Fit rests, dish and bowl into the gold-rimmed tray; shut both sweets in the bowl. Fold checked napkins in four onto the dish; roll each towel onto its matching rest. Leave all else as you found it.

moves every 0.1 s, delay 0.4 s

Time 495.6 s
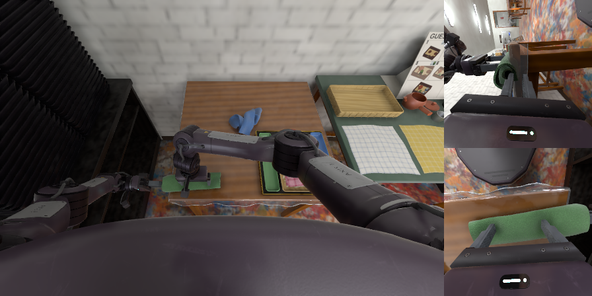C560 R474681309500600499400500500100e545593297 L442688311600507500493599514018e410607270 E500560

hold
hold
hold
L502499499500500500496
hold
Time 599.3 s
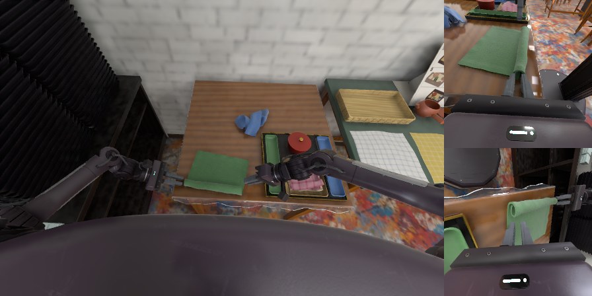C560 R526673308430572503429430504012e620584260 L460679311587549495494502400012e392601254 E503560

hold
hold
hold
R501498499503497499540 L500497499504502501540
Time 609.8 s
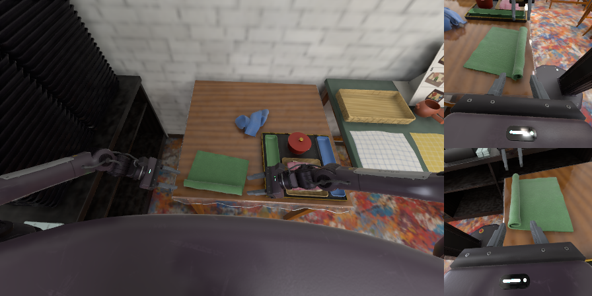C560 R527673304416554504509507599052e621574268 L457673310584555495492503400052e380579261 E503560

R498501499501500500500 L502501499500500498500
R497502498 L503502500499501497500
R496503498502501501500 L503503499499501497500
R497503498 L504503499499501497500
R497503497501501501500 L504504499499502496500
R496503498501501501500 L504503500499502496500
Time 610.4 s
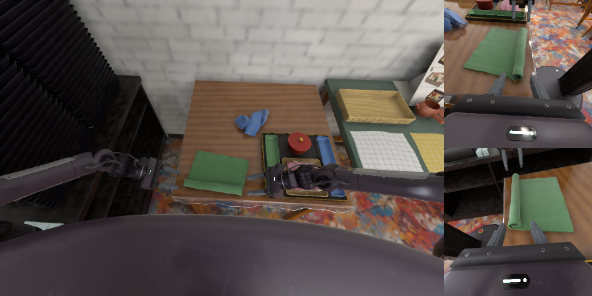C560 R527673304416554504509506599052e621574268 L458673310585553495492503400052e380579262 E503560

R496503498501501501500 L504503500499501496500
R496502498502501501500 L504503499499501497500
R496503497502501501500 L504503499499501497500
R496503498501501501500 L503503499499501496500
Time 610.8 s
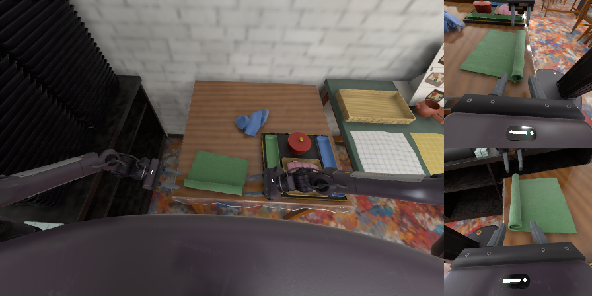C560 R525675304415553506510504599052e620576268 L459675310587548492490502401044e382582264 E503560

R496503499501501501500 L504503499499501496500
R497503498 L504503500499501497500
R497503498501501500500 L504503499500501497500
R496503499501501501500 L504503499500501497500
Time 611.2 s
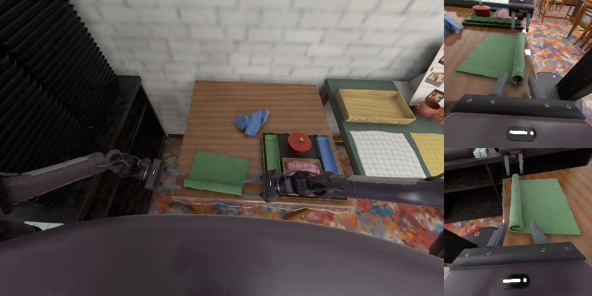C560 R523677303415551509511502599052e619578268 L461676310590543490489500401044e385585266 E503560

R496503499501500501500 L504503499500501497500
R496503498 L504503499500500497500
R497503499 L503503499500500498500
R497503499 L504503498500500498500
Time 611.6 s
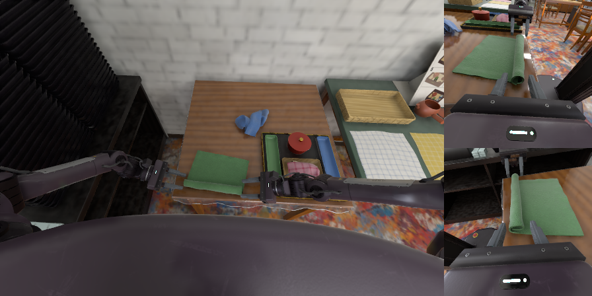C560 R522678303414551511513501599052e618580268 L462678310592538488487500401044e388587269 E503560

R496503500 L504503499500500497500
R496503500 L504503498499500497500
R497502499 L503502499
hold
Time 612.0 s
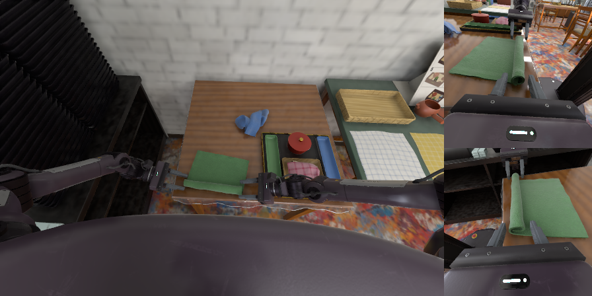C560 R520680302414550511513501599052e617582268 L464680310593535487486500401044e390589271 E503560

hold
hold
hold
hold
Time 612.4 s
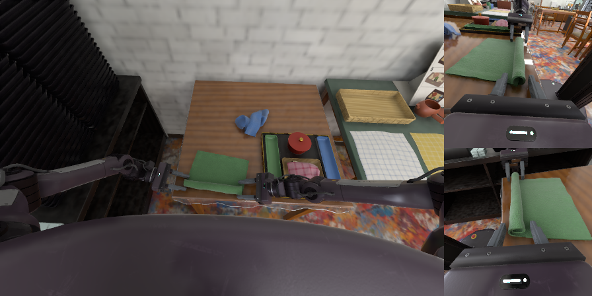C560 R518681303414550511513501599052e616583269 L465681310594531487486500401044e392591272 E503560

R500500499500500500497 L501499499500500500497e500497503
L501498499e499496503
R500500498 L501498500
R501499498500500500497
R501499499
R500499500501500500497 L500499499501500500497
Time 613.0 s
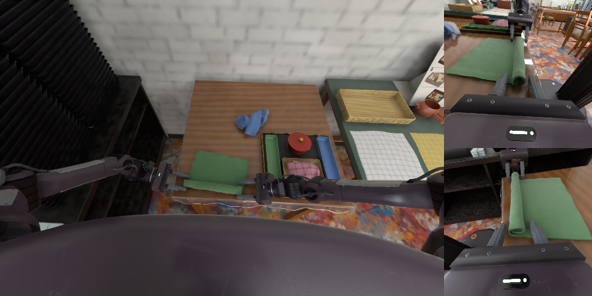C560 R518681303414550511513501599052e616583269 L466681310594531487486500401044e392591272 E503560

hold
R500500499500500500497 L500500499500500500497
hold
R500500499500500500497 L501499499500500500497
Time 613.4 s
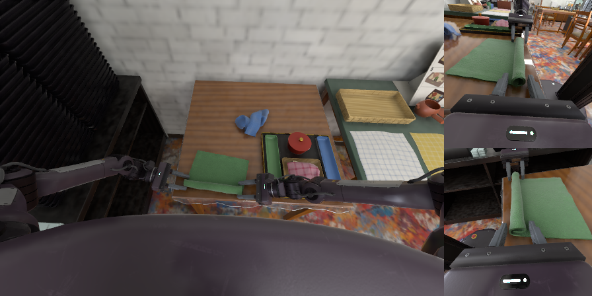C560 R519681302414550511513501599047e616583269 L466681310594531487486500401041e392590273 E503560

R500499499
R500499499500500500497 L500499499500500500497
hold
R501500499500500500497 L500500499500500500497
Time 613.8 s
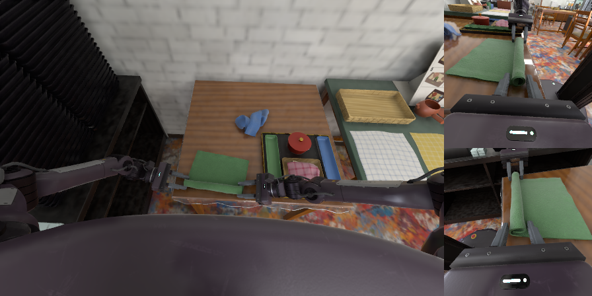C560 R519681302414550511513500599041e616583269 L466681310594531487486500401035e392590273 E503560

hold
R500499499500500500497 L501499499500500500497
hold
R500499500500500500497 L500499499500500500497
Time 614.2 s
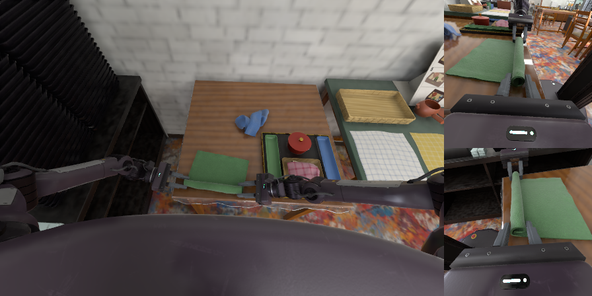C560 R518681302414550511513500599035e616583269 L466681310594531487486500401029e391590273 E503560

hold
R500500499500500500497 L500500500500500500497
hold
R500500499501500500497 L500499499500500500497
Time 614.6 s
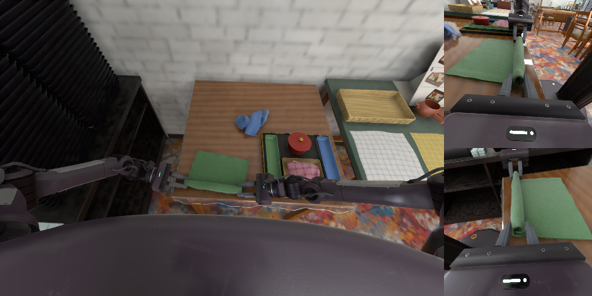C560 R518681302414550511513501599029e616583269 L466681310594531487486500401023e392590273 E503560

hold
R500499499500500500497 L500499499501500500497
hold
R501499500500500500497 L500500499500500500497
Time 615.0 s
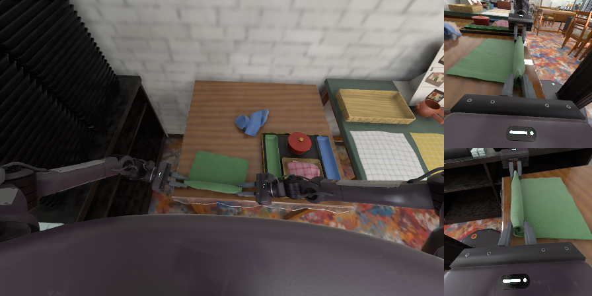C560 R518681302414550511513501599023e616583269 L466681310594531487486500401017e392590273 E503560

hold
R500500499500500500497 L501499499500500500497
R500500499
R500500499500500500497
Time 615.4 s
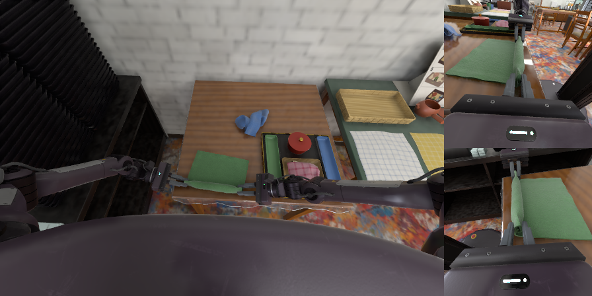C560 R518681302414550511513500599017e616583269 L466681310594531487486501401012e391590273 E503560

hold
R500499499500500500497
L500500499500500500506
hold
